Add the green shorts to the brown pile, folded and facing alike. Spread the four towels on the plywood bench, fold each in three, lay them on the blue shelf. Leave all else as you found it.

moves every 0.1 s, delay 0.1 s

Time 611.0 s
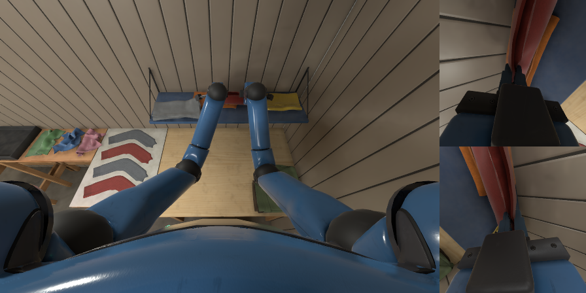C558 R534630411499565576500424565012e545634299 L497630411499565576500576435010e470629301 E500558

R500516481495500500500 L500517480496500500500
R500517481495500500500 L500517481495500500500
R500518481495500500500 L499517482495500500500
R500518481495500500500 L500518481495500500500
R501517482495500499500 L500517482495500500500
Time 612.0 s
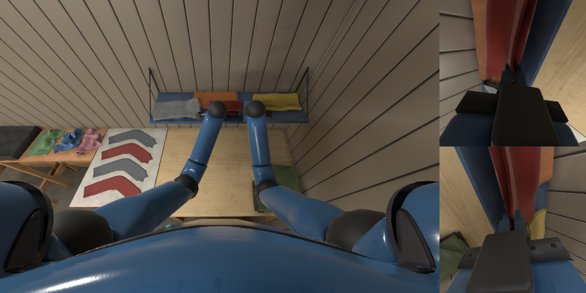C558 R534645396499574568499432574012e547641288 L497644396500573568501568427010e468637291 E500558

hold
hold
R500499500
R500499500499500500508 L499499499500500500510
R500499500
R500499500500500500510 L500499500499500500512
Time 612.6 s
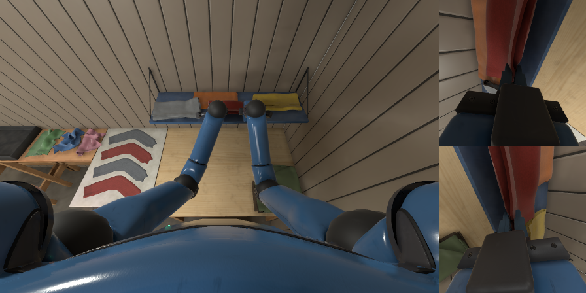C558 R534644396499574567500433574012e547641289 L497644396500573568501568427010e468637291 E500558

R500499500500500500509
R500499501500501500514 L500499500499500500519
R500498501 L500498500
R500498500499500500500 L500498500499500500500
hold
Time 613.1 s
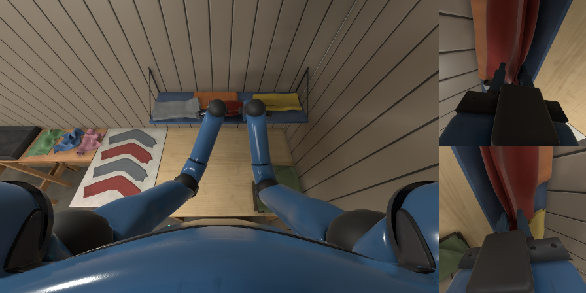C558 R534644397500574567500433574021e546641290 L497644396500574567501567426032e468636292 E500558

hold
L500500500
hold
hold
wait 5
R504500494497500500500 L499500494497501501500
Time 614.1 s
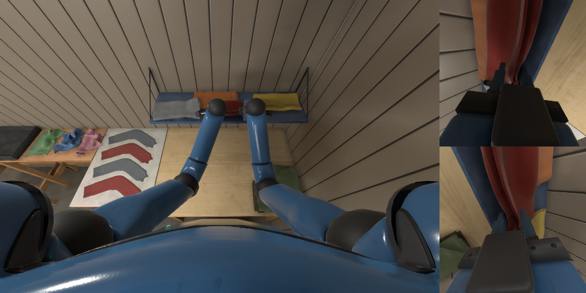C558 R534644397500575566500434575032e546641290 L497644396500575566501566425032e468636292 E500558

R508500487493500499500 L498500488493501501500
R512500481492500499500 L497500482492500500500
R514501476493500500500 L496500476492500500500
R513501473495500500500 L496501473
R511499472497500500505 L495499472498500500505
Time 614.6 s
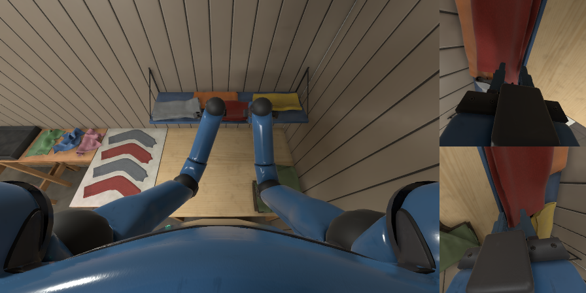C558 R540644386500582557499443582032e549642287 L496644386500582557500557418032e467638290 E500558

R510497472499500500500 L492497472
R509495474501500500513 L490495474501500500513
R510495476 L486495476
R511497477501500500508 L483497478501500500507
R510501479 L481500480
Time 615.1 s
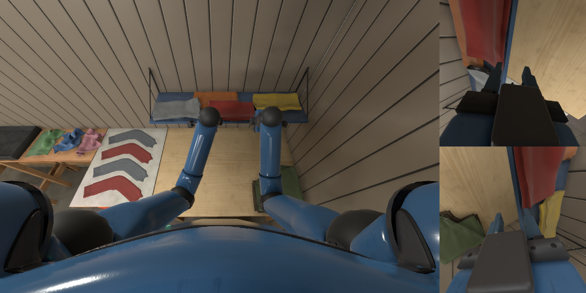C558 R547642371500581558499442581053e552647277 L488642371500581558500558419052e463644280 E500558

R510503481499500500507 L479503480499499500508
R510504482 L478505481
R510506483499500500508 L477507483498500500508
R510507483498500500500 L477507483
R510507483498500500507 L477507483498500501507
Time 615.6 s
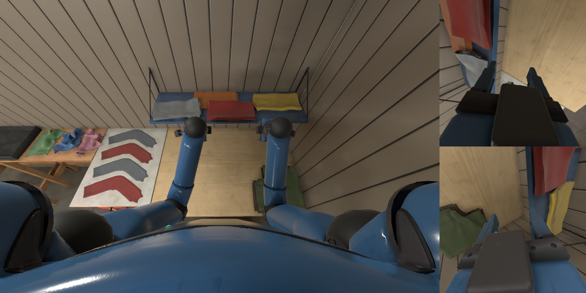C558 R552645362500583556500444583068e554649269 L477645361500583556500556417068e456648271 E500558

R510508483498500500500 L477507484
R510508484498500500508 L478507484498500500508
R510508484498500500500 L477508483
R510507483498500500507 L477508483498500500507
R509507483 L477508484
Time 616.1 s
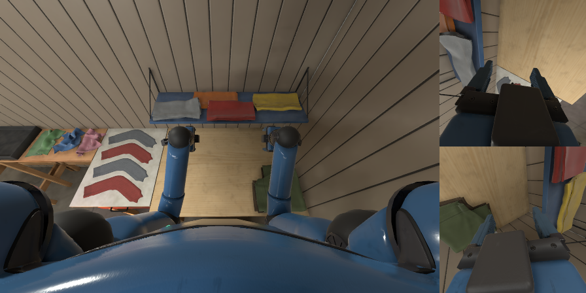C558 R558650351499585553499447585090e555651260 L463650351500585553500553415090e450651261 E500558

R509508484498500500504 L478507485498500500504
R508506487 L482506487
R506504491 L487504491
L494502496
R501501499 L498501499
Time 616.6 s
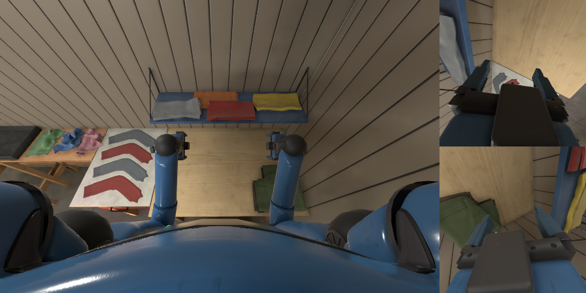C558 R561652347499585552499448585094e555652254 L456652346500585552500552415094e448652254 E500558

L500500500
hold
hold
hold
hold
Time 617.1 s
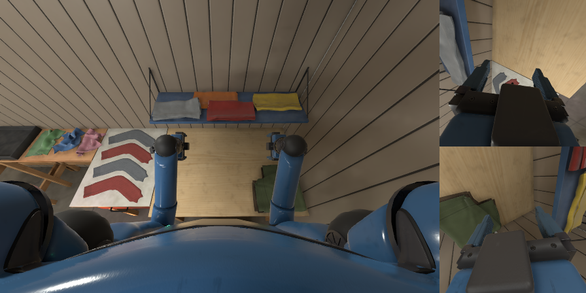C558 R561652346500585552499448585094e555652254 L456652346500585552500552415094e448652253 E500558

hold
hold
hold
hold
hold
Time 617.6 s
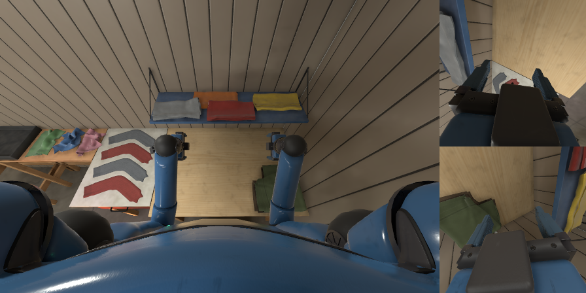C558 R561652346500585552499448585094e555652254 L456652346500585552500552415094e448652253 E500558

done
